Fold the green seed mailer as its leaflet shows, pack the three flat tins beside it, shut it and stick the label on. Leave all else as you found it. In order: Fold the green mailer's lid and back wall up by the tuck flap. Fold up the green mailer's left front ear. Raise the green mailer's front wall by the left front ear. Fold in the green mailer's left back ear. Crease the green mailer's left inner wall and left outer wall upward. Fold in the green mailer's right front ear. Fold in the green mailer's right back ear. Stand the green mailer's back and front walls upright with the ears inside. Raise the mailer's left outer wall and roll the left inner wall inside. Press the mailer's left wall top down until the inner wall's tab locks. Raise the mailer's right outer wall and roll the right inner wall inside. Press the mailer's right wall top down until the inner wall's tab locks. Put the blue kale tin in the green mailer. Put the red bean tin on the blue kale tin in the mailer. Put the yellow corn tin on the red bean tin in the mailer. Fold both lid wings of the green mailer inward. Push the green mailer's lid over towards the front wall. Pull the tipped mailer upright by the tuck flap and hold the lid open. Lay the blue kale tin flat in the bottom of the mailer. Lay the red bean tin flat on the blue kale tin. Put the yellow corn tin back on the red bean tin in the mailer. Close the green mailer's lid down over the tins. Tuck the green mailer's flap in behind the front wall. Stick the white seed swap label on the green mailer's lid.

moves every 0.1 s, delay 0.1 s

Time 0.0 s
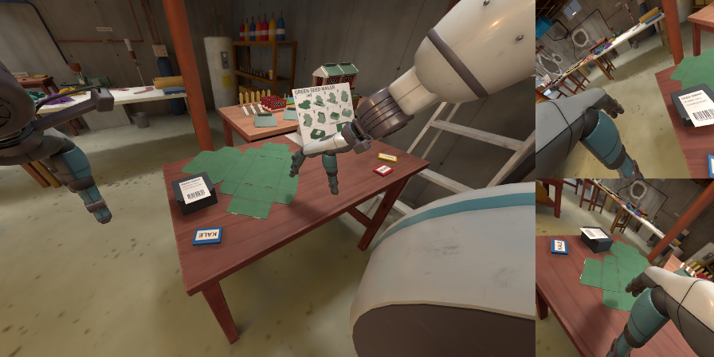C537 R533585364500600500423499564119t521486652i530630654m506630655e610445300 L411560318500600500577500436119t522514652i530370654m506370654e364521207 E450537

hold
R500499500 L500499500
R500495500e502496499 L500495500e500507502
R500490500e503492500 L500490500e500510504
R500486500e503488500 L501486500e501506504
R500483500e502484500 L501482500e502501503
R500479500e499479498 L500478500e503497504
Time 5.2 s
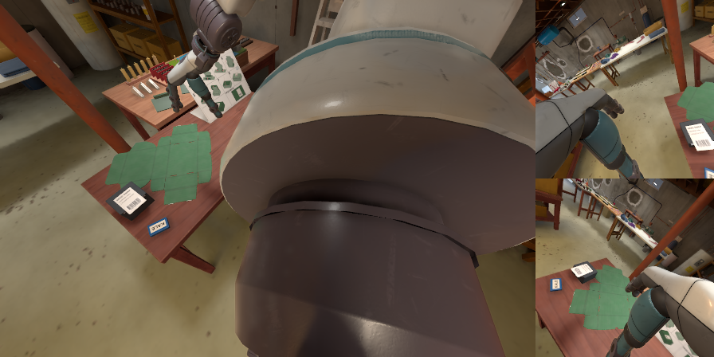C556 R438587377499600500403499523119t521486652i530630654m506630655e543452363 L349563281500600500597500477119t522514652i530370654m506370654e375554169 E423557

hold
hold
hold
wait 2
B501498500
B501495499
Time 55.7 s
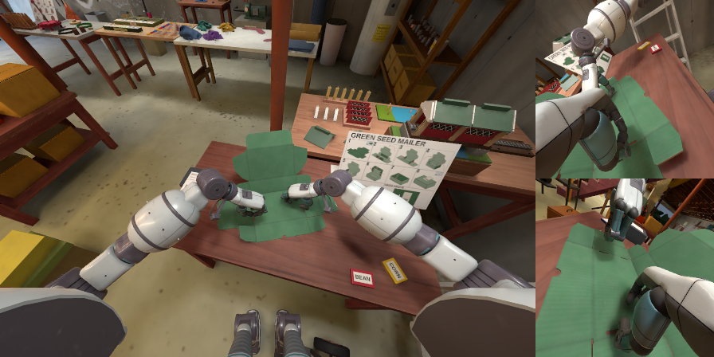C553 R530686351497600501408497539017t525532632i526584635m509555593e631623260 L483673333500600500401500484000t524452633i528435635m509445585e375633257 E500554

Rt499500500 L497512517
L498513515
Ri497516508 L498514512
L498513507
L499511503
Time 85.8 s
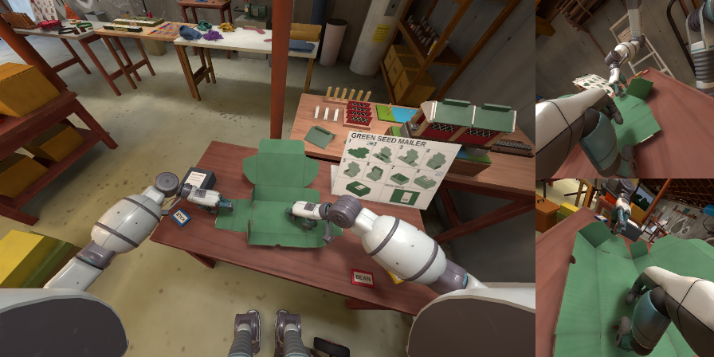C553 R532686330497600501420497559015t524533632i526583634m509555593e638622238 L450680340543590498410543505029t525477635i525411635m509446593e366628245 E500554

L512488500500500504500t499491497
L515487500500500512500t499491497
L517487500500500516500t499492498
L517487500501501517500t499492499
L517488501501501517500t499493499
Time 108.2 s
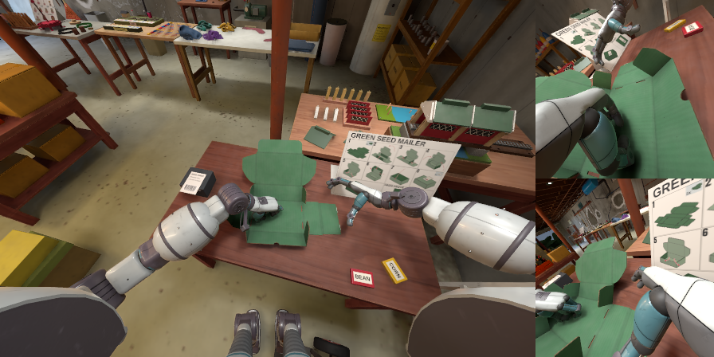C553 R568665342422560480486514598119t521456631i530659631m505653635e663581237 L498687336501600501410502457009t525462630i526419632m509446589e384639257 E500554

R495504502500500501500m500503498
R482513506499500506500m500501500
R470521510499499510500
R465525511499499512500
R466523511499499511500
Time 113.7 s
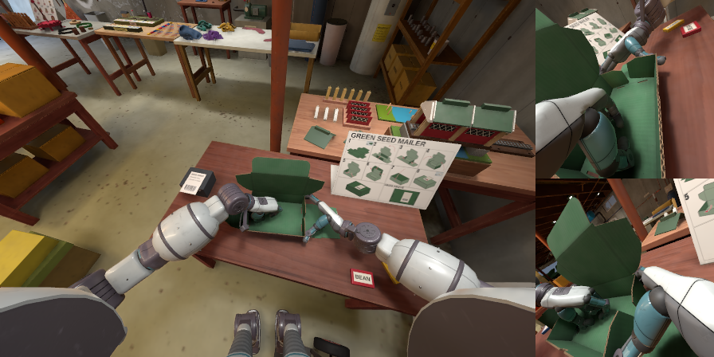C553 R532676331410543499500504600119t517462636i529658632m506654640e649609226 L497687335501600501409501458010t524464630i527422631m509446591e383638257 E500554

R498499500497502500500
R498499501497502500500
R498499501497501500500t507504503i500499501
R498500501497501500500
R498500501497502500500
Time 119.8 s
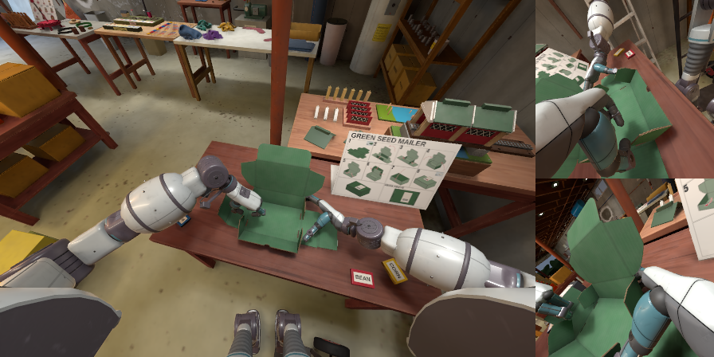C553 R532673330410542493500516599119t516463640i528656633m504648642e656597239 L478668330489599501401489511016t524467633i526416635m509445593e368621270 E500554

L500517499
hold
L500501500
hold
hold
hold
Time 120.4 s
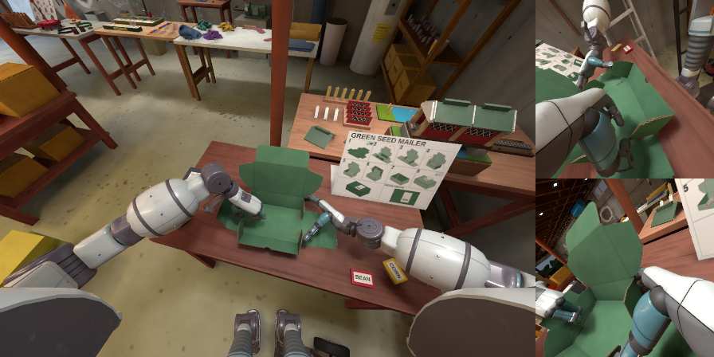C553 R532673330410542493500516599119t516463640i528656633m504648642e656597239 L478675330489599501401489511016t524467633i526416635m509445593e369622269 E500554

L500500499
L500500498
hold
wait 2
Rt505496493i502501500m502509493 L495495500500504500500
Rt504493491i502504497m502512490 L490491500500507500500
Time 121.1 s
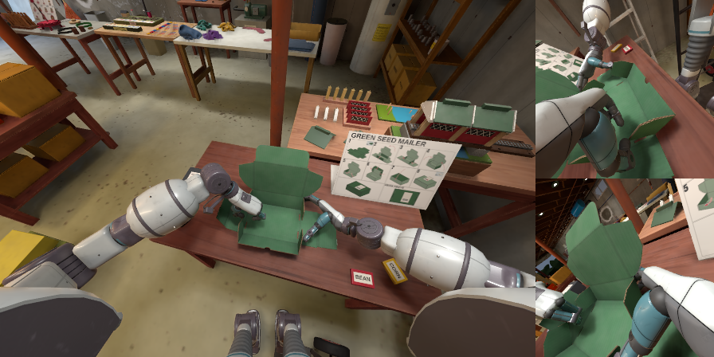C553 R532673330410542493500516599119t516463640i528656633m504648642e656597239 L478675330489599501401489511016t524467633i526416635m509445593e369622269 E500554

Rt503494492 L489492494500505500500
Rt501496495i501503497 L492496487500503500500
Rt501498498 L495498482
Ri500501500 L496500482
L497501481
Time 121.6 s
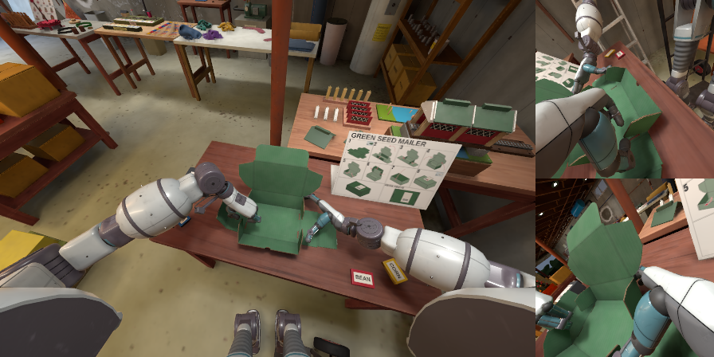C553 R532673330410542493500516599119t521456630i530660630m506660632e656597239 L473672325489599503402489519016t524467633i526416635m509445593e364619267 E500554

L497500483
L498500489
Ri500499500
hold
hold
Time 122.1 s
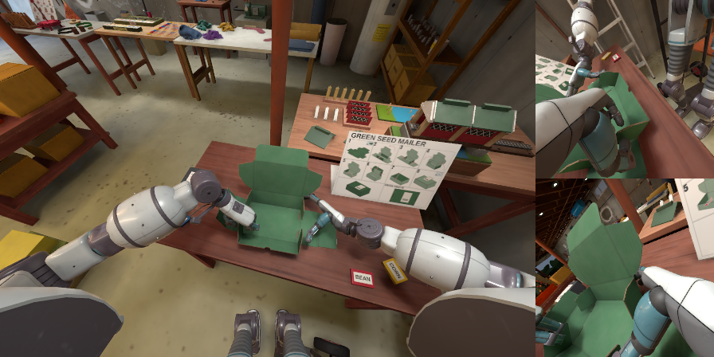C553 R532673330410542493500516599119t521456630i530660630m506660632e656597239 L472672319489599503402489519016t524467633i526416635m509445593e361618263 E500554

Lt500497500i500503500
Lt500495500i501505500
hold
Li501505500
Li500505500
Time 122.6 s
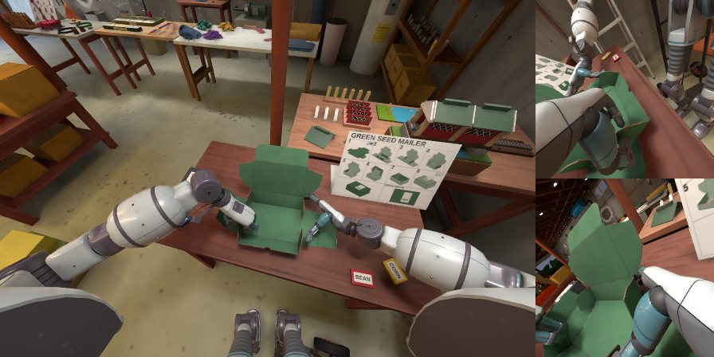C553 R532673330410542493500516599119t521456630i530659630m506660632e656597239 L472672319489599502402489519010t525463633i526420635m509445593e361618263 E500554

L500500500500499500500i500505500
Lt499498500i500505500
Lt500497500i501505500
Lt500496500i501505500
Lt500496500i500505500
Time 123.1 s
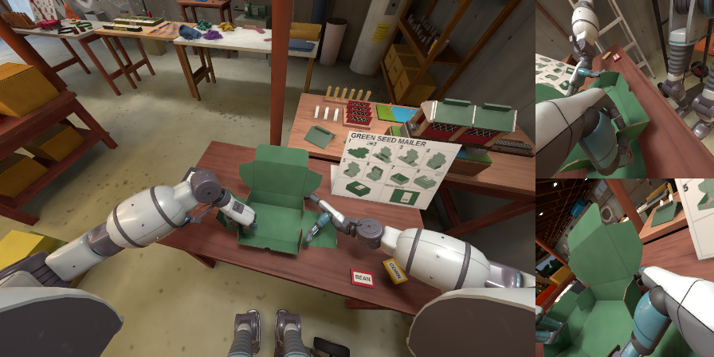C553 R532673330410542493500516599119t521456630i530659630m506660632e656597239 L472672319489599502402489518003t524460633i527428635m509445593e361618262 E500554

L499500499t500496500i500505500
Lt500496500i500504500
Lt500496500
Lt500497498i500503498
Lt501490494i502510493m500501497
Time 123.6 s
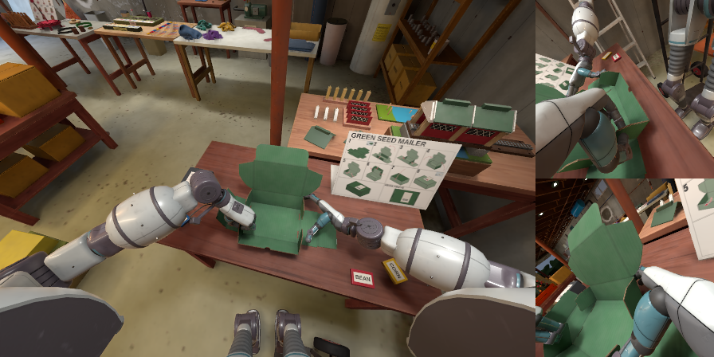C553 R532673330410542493500516599119t521456630i530659630m506660632e656597239 L472672318489599502402489518000t524455633i528434636m509445593e361618262 E500554

Lt503483490i504517488m500501496
Lt503481489i504519487
L501501501t503481490i504519487m500500496
L502504505m500500496
L503506510i504519487m500500496
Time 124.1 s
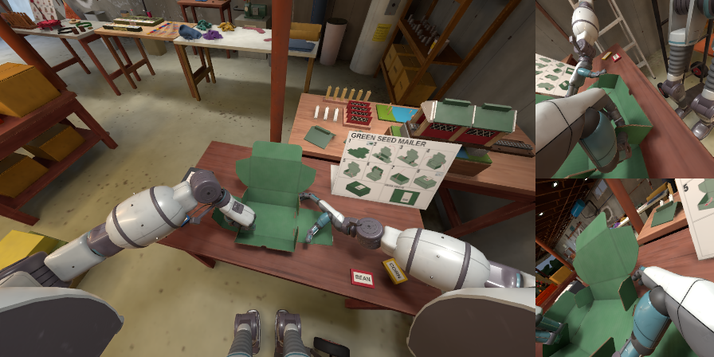C553 R532673330410542493500516599119t521456630i530660630m506660632e656597239 L472672319490599502402489518000t524453632i528435635m509446589e361618262 E500554

L503507513m500500496
L503509515
L503510515m500500496
L503512515
L503514514t505481491m500499497
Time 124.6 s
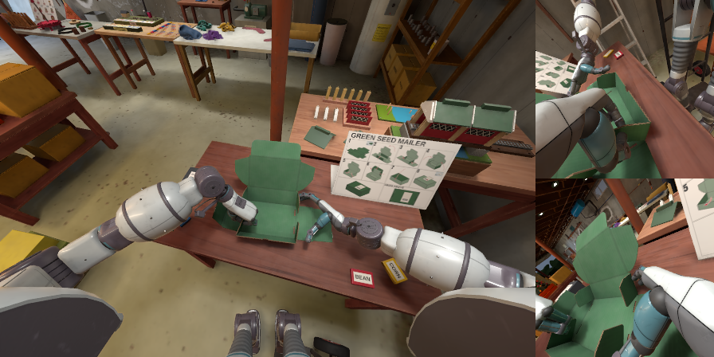C553 R532674330410542493500516599119t521456630i530660630m506660632e655597239 L474674326490599501402489518000t522453631i528435635m509445581e366620267 E500554

L503515513
L502514510
L501513507
L501512504
L500511502
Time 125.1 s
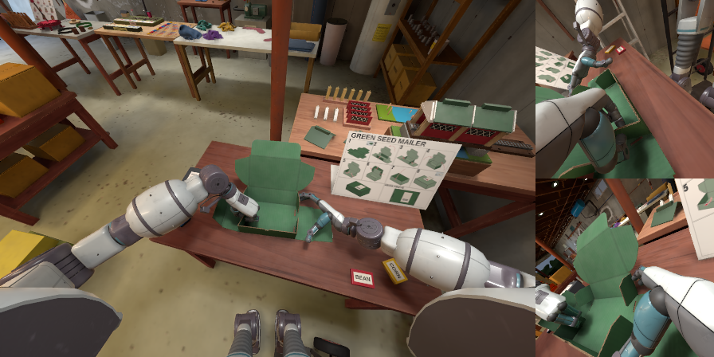C553 R532673330410542493500516599119t521456630i530660630m506660632e656597239 L475680331490600501402490518000t520454632i528435634m509445579e368622269 E500554

L500510502
hold
L499509501500500501500
hold
hold
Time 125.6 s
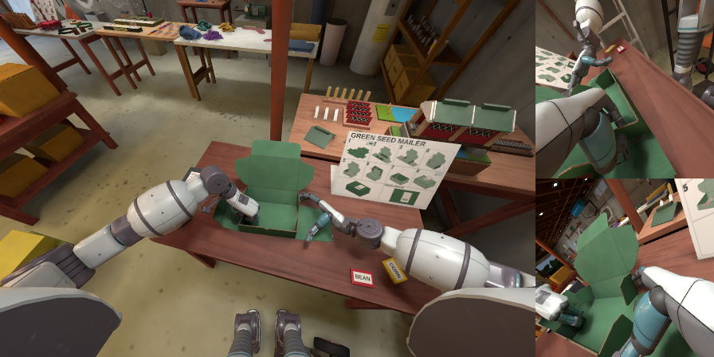C553 R532674330410542493500516599119t521456630i530660630m506660632e655597239 L475680331491600501402491518000t520455631i528436633m509445579e368622269 E500554

R503505510501500500500
R503509518502499501500e490518498
R494509517503494501500e488519507
R484505510503490500500e490514515
R485501500
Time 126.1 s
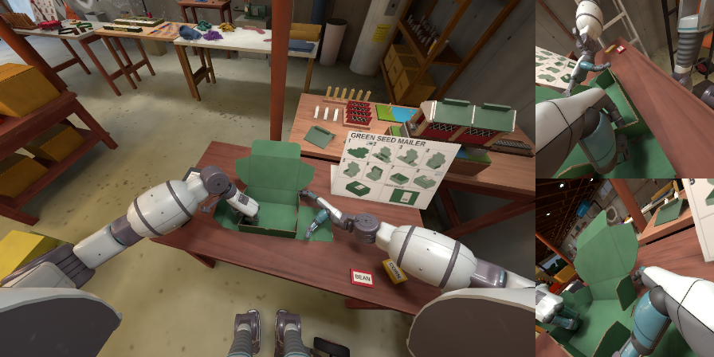C553 R531676335410541489494513599119t521456630i530660630m506660632e652603240 L475680331490600502402490518000t520455631i528436633m509445579e368622269 E500554

R491499489502499499500
R494497485503503500500
R493498485503506500500
R491499490502508500500
R491499495501510500500i500499501
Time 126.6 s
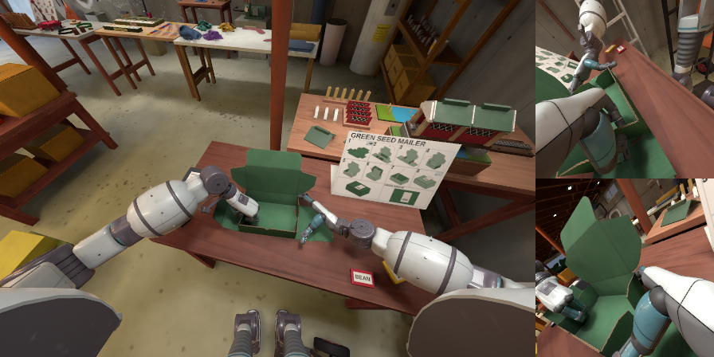C553 R526676330410543493496509600119t521456630i530660630m506660632e651605237 L475680331491600502402490518000t520455631i528436633m509445579e368622269 E500554

R494499498500507500500
R497500500
hold
R500501501
hold
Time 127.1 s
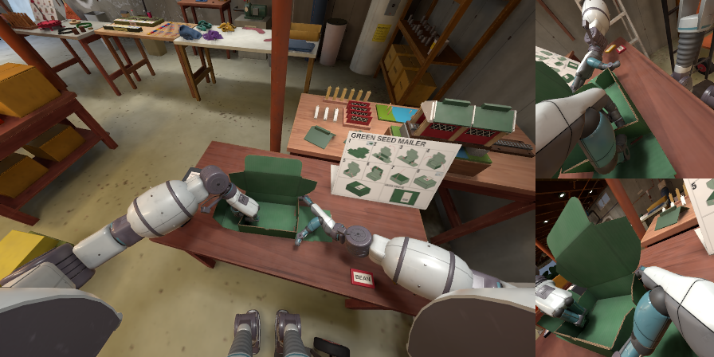C553 R524676329410543500504508600119t521456630i530660630m506660632e651605236 L475680331491600502402490518000t520455631i528436633m509445579e368622269 E500554

Rt500502501m500498502
Rt500506504m500495505
Rt500508508m500492508
Rt500511509m500490509
Rt500511509m500500499
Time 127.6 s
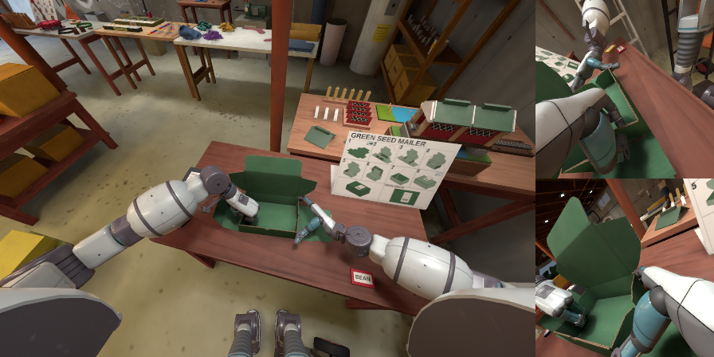C553 R524676329410543500504508600119t521462636i530660630m506655638e651605236 L475680331491600502402490518000t520455631i528436633m509445579e368622269 E500554

Rt500510507
Rt501510507i500494504m500493502
Rt501504501m500491505
Rt500498496i500497502m500493504
Rt500499498i500499501
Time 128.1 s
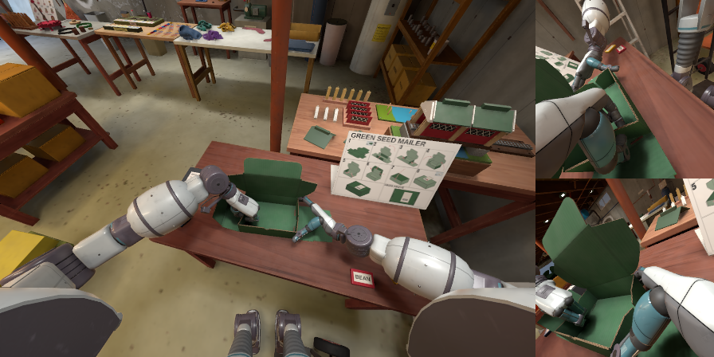C553 R524675329410543500504508600119t521470642i530655633m506653638e651605236 L475680331491600502402490518000t520455631i528436633m509445579e368622269 E500554

Rt500501500
Rt501503502i500498501m500495502
Rt501503502
Rt501504502i500497501
Rt500504503m500494503
Ri500498502
Rt500504502
Rt500504502i500497502m500493503
Rt501504503i500496502
Rt501505503m500493503
Rt501506503i500496502m500492503
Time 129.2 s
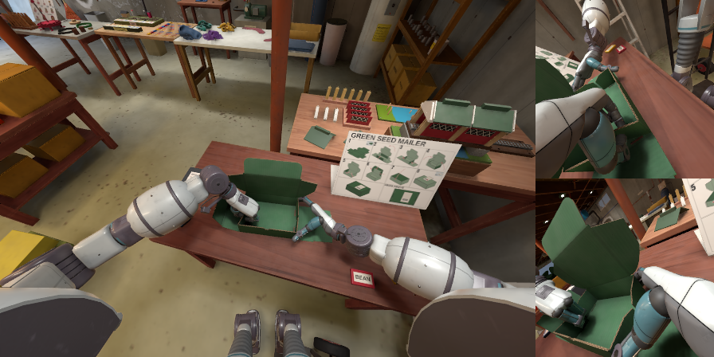C553 R524675329410543501504508600119t521472643i529653635m506652639e651605236 L475680331491600502402490518000t520455631i528436633m509445579e368622269 E500554

Rt500506503i500496503
Rt500506503i500495503m500491503
Rt500507503i500494503m500490504
Rt500508504i500494504
Rt500509504i500494504m500490504
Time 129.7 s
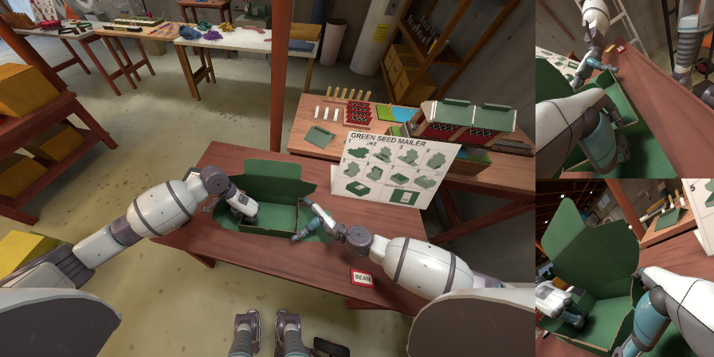C553 R524675329410543501505508600119t521474644i529651636m506651640e651605236 L475680331491600502402490518000t520455631i528436633m509445579e368622269 E500554

Rt500510504i500493504m500489504
Rt500511504m500489504
Rt500512504i500492504m500488504
Rt500513505m500488505
Rt500513505i500491505m500487505
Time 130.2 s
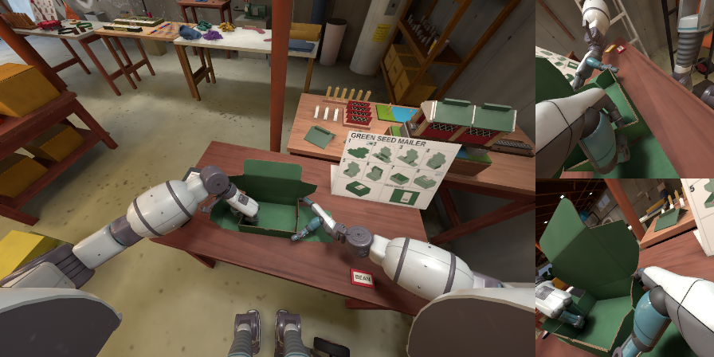C553 R524675329410543502505507600119t521476645i529650637m505650641e651605236 L475680331491600502402490518000t520455631i528436633m509445579e368622269 E500554

Rt500514505i500490505
Rt500516506m501486505
Ri500490505
R499501500t500517506i500490505m500485505
R500501500
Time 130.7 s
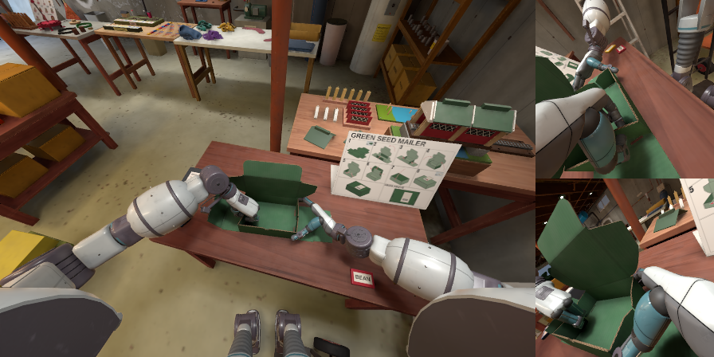C553 R524675329410543502506507600119t521476645i529648638m506649642e651605235 L475680331491600502402490518000t520455631i528436633m509445579e368622269 E500554

Rt500519506i500489505
hold
Rt500521507i500488505m500485505
hold
Rt500522507i500487505m500484504
hold
L500508501
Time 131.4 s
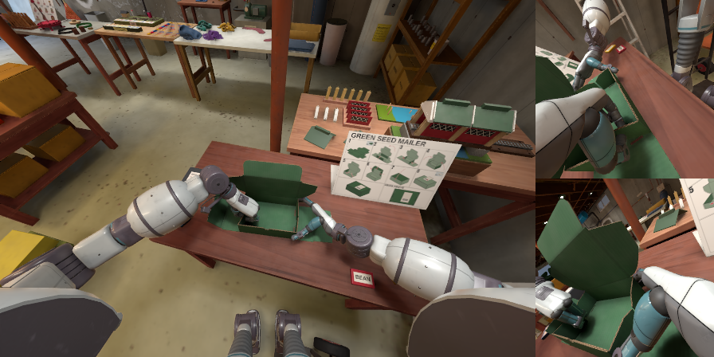C553 R525675329410543502506507600119t521476645i529648639m506649643e651605235 L475680331491600502402490518000t520455631i528436633m509445579e368622269 E500554

L500505501
R501502500 L501502501
R505502501499496500500 L503502500500498501500
R509501503499495500500 L506502499501497501500
R512501504499495500500t500524507i500487506m500483505 L509502498501496501500t507479489m500500499
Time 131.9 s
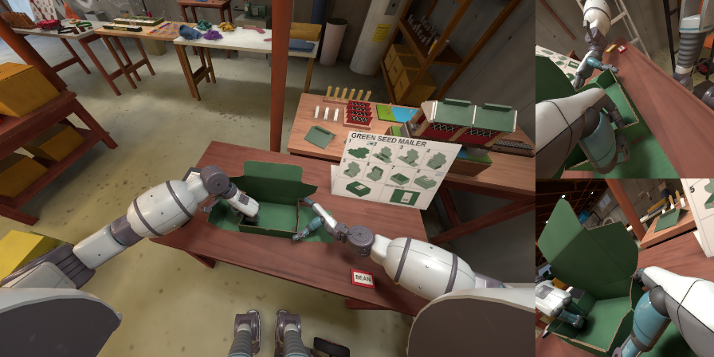C553 R526675329410543500504507600119t521476645i530647639m506648643e651605234 L476679330490600501402490516000t520455632i528436634m509445579e369622268 E500554

R514502504499495500500 L510502498501496501500
R515502504499495500500 L509502498500496501500
R514501504498495500500 L508502497500496501500
R514501505498495500500 L508502497501496501500
R513502505499495500500 L508502498501496501500
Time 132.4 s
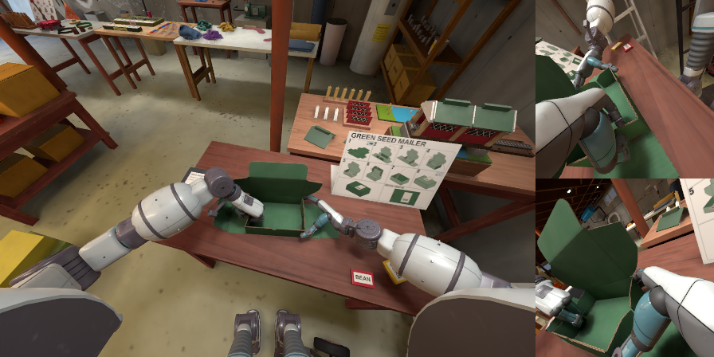C553 R532675331410543493496507600119t521477645i531646640m507648643e651605232 L480679329490600500401490509000t520455632i528436635m509445578e371624268 E500554

R509502503
R505501501 L501502499
hold
hold
L497502499
L496502500
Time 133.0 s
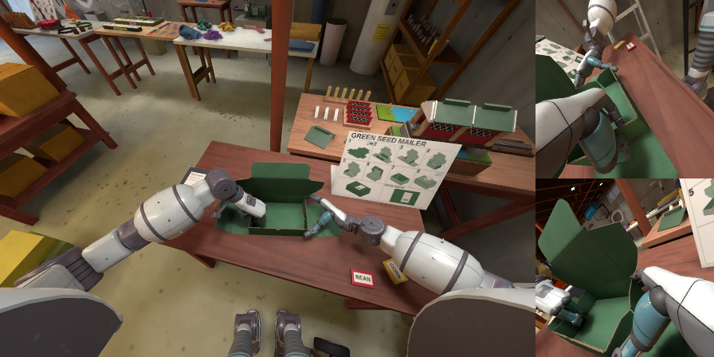C553 R535675332410543490493507599119t522477646i531646640m507647644e651606231 L482679329490600500401490507000t521455632i528436635m509445578e372626268 E500554

L495501500
L495501500
L496501500
Ri498489504
hold
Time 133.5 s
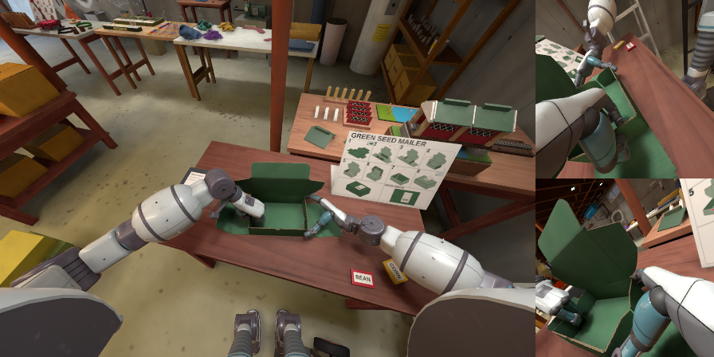C553 R535675332410543490493507599119t522477646i531646640m507647644e651606231 L481679329490600500401490506000t521454632i528435635m509445578e371625267 E500554

hold
Lt503489495i502510494
Lt500501500i500501500
Li500499500
hold
Lt500501500i500499500
Lt500502500
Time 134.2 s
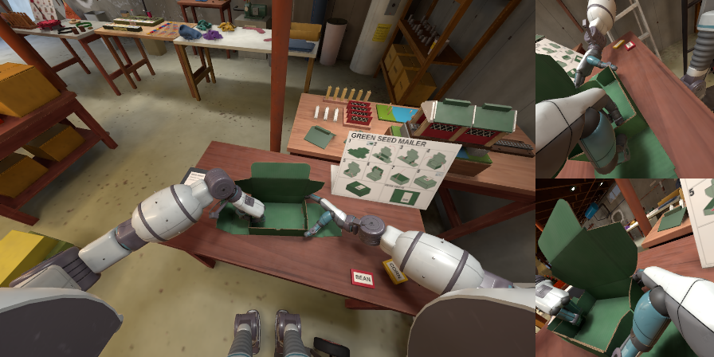C553 R535675332410543490492507599119t522477646i530646640m507647644e651606231 L480679329489599501401489506000t521456633i528433635m509445578e371625267 E500554

Lt500505500i499495500m500500501
Lt502508500i498488499m500501507
Rt501524507m499483505 Lt502510501i497483499m500502509
Lt502511501m500501511
Lt502510500i499491500m500500509
Lt501506500m500499509
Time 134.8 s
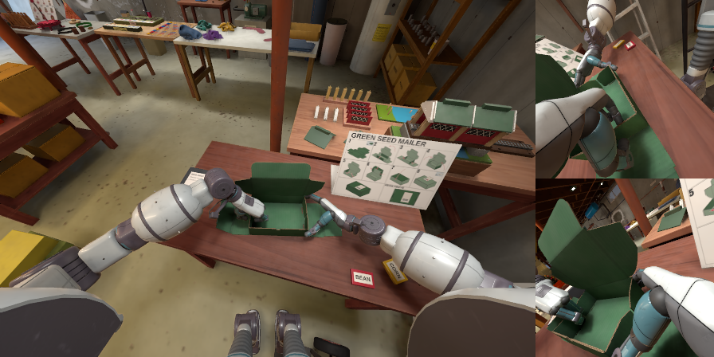C553 R535675332410543490492507599119t522477646i530646640m506647644e651606231 L480679329489599501401489506015t523467633i526417635m509447585e371625267 E500554

Lt501501500m500497509
Lm499497509
Lt500498500m499498509
Lm499498509
Lm500498509
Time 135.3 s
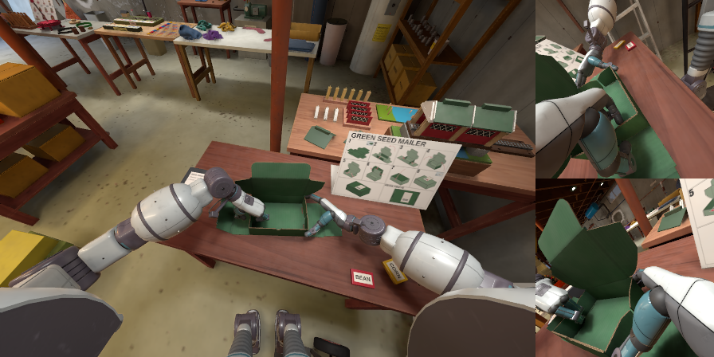C553 R535675332411544490492507599119t522477646i530646640m507647644e651606231 L480678329490599501401490506021t524471633i525413635m508446590e371625268 E500554

hold
L498504501502500499500
L498500508506501498500m500501502
L497499513510501497500m500502500
L498498517512501497500
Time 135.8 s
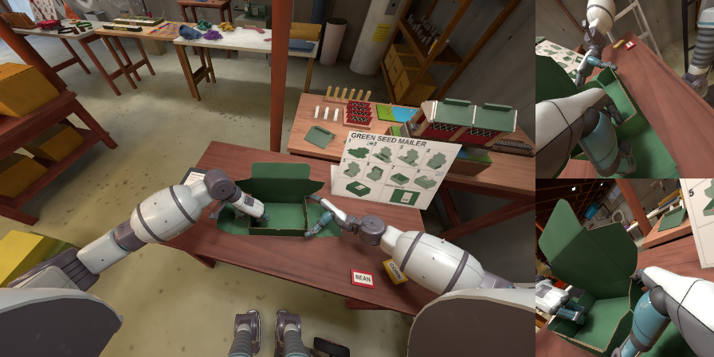C553 R535675332410544490492507599119t522477646i530646640m506647644e651606230 L480679330490599505401490507022t524470633i525413635m508444599e370625266 E500554

L501498517512501497500m500502499
Rt499525507i499490504 L505498516511501497500m500501496
L507499511508501498500m500500495
L509499505504500499500m500500495
L507498500
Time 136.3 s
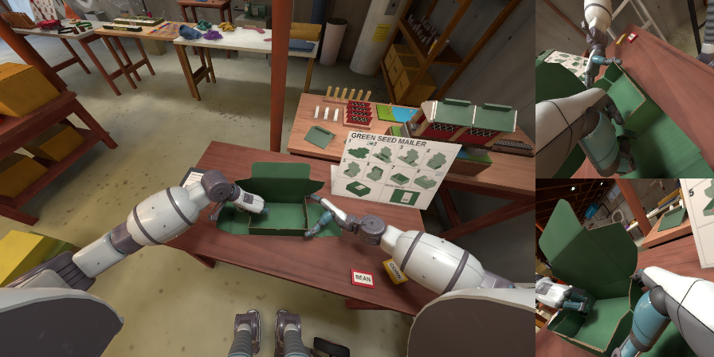C553 R535675332410543490492507599119t522477646i530646640m506647644e651606231 L482678339495597523400493507021t524470633i525413635m508446595e369625264 E500554

L501494498e501501497
L497486497
L497476496
L500469496
L503465497
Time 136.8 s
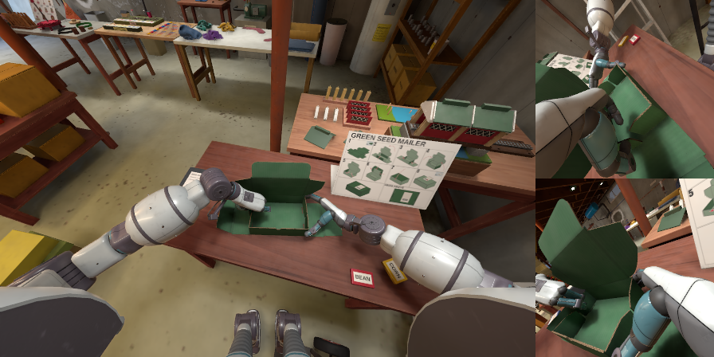C553 R536675333410543490492507599119t522477646i530646640m506647644e651606231 L482672339496597525400494507021t524471633i525413635m508446593e369624265 E500554

L504471498
L502485500
L500498500
hold
hold
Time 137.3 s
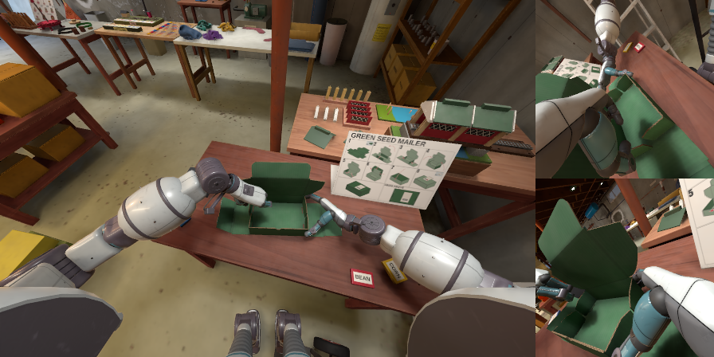C553 R535676333410543490492507599119t522477646i530646640m506647644e651606231 L483661337495597524400494507021t524470633i525413635m508446593e368622268 E500554

L499516502t500502500i499499501
L498531504
L497537504i500499500
L498531504
L502523502
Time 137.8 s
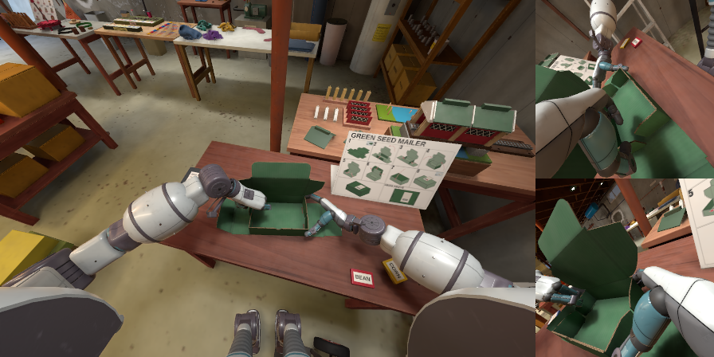C553 R535675333411544490492507599119t522477646i530646640m506647644e651606231 L483671339495597524400494506023t524472633i525412636m508446593e369624266 E500554

L506515500
L509507499
L510503499
Ri499491503 L509501499
L506500500
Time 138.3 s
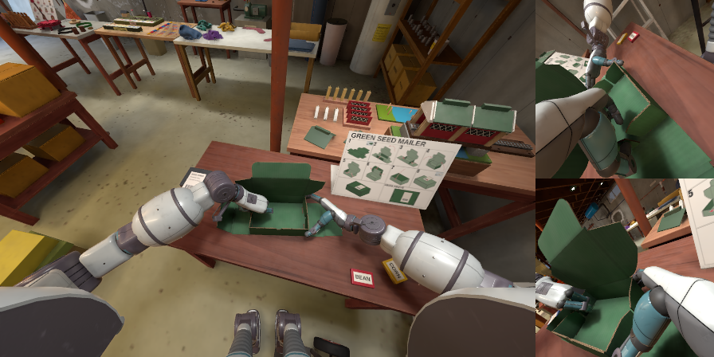C553 R536676333411544490493507599119t521477646i530646640m506647644e651606231 L485678339495597524400494506024t524473634i525412635m508446593e372627265 E500554

L503499500
L500497499t500498499
L495491497
L491483496t500497498
L494473497
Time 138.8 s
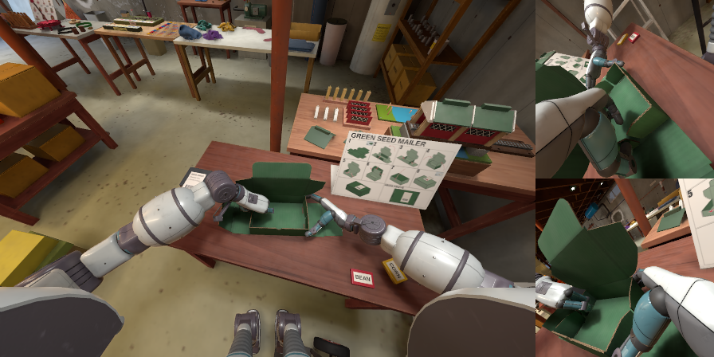C553 R536675333411544490492507599119t521477646i530646640m506647644e651606231 L485677338496597524400494507024t524473634i525412635m508446593e371626265 E500554

L500465497500499500500t500499500
L507461499501498499500t500501501
L513460500502498497500e506501509
L520461504504496495500
L523464509505495495500
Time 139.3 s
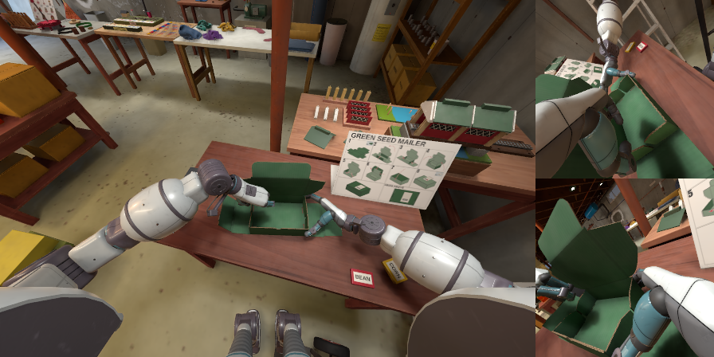C553 R536675333410544490493507599119t522477646i530646640m506647644e651606231 L487658337497596526400496504023t524472633i525412635m508446593e370623268 E500554

L518474519504497496500
L510487528
L505495532
L503497533
L502497533
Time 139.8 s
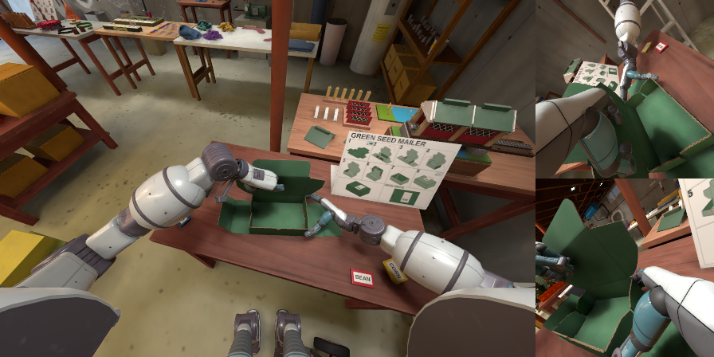C553 R535675332410544490493507599119t522477646i530646640m506647644e651606231 L494647348501595531400501500023t524472633i525412635m508446593e377625277 E500554

L502498530
L502498519500499500500
hold
Rt496525507i500491504 Lm501499500
hold
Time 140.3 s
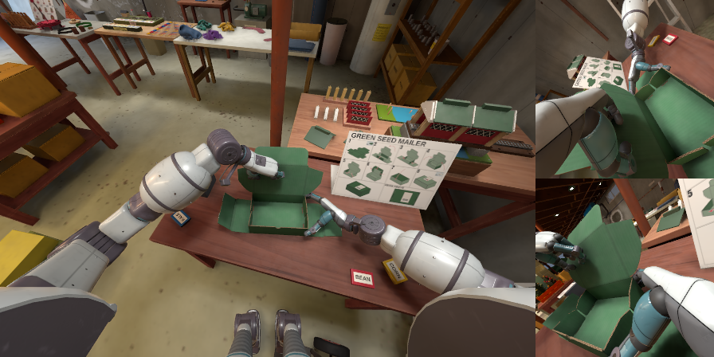C553 R535675333410544491493508599119t524477646i530646639m506647644e651605231 L496646360501595531400501500023t524472633i525412635m508446593e381624284 E500554

hold
Rt495525507
L498500498499500500500
L489501484496501500500
L479502468492501501500
L474502459490502501500m500501500
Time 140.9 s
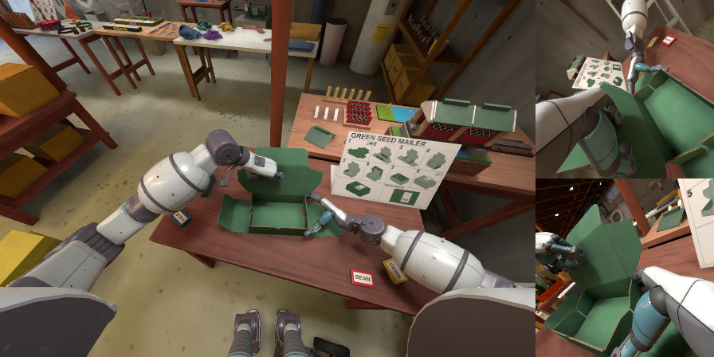C553 R535675332410543491493508599119t523477646i531646640m506647644e651605231 L494646357501596529400501500023t524472633i525412635m509445593e379623282 E500554

L472502459489501500500
L468502469489496496500
L464502479489489492500e467490459
L460502488489484488500e465488451
L458503492489480485500e465484446
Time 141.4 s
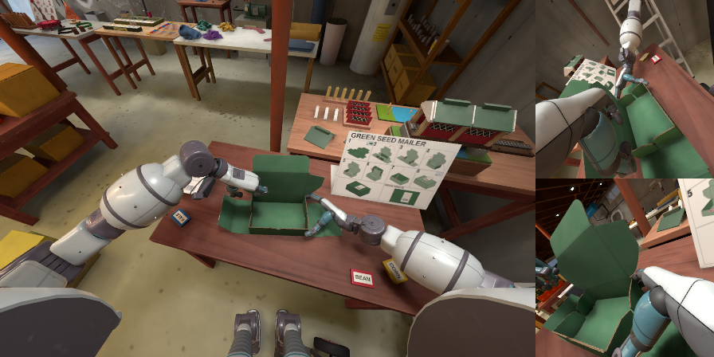C553 R535675332410543490493507599119t521477646i531646640m507648644e651605231 L478646339505599512400506494023t524472633i525412635m509446593e363617267 E500554

L457505493489478484500e466480443
L458509491489478484500e470478442
L462513490489477485500
L467516490489477486500
L474519493488477487500
